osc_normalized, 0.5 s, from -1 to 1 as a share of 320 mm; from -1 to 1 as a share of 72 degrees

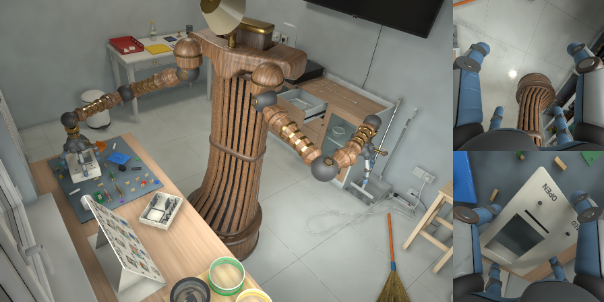R 641 -555 85, 0 0 -100, 91 -41 0, 144, tips 0 -83 179, 115 0 177, 0 80 179, -128 0 172. L -152 713 211, 0 0 -100, 66 75 0, 195, tips 0 110 179, 110 0 179, 0 -110 179, -110 0 179. Base. Camera 1322 837 1279, -66 -42 -62, -58 82 6

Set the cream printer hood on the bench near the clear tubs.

[0.002, 0.231, 0.145, -0.003, -0.003, 0.136, -0.32, 0.000, 0.000, 0.000, 0.000, 0.000, 0.000, 0.000, 0.000, 0.000, -0.010, 0.000, -0.005, 0.000, 0.000, 0.000, 0.000, 0.000, 0.000, -1.00, 0.000, 0.000, 0.000, 0.000, 0.000, 0.000, 0.000, 0.000, 0.000, 0.000, 0.000, 0.000, 0.000, 0.000, 0.000]
